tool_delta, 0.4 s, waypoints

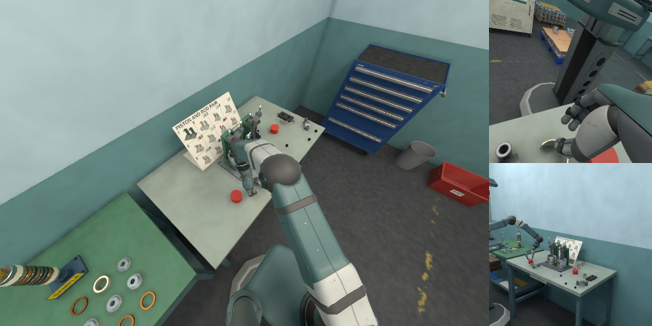R 47 754 370, 29 95 9, -2 10 -99, 22, tips 15 28 124, 24 65 125, 6 65 125. Base. Head 40 55. Camera 841, 0 82 57, 100 0 0

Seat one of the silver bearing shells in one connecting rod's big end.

R500505500492492484501t500500500i500500500 B500500500
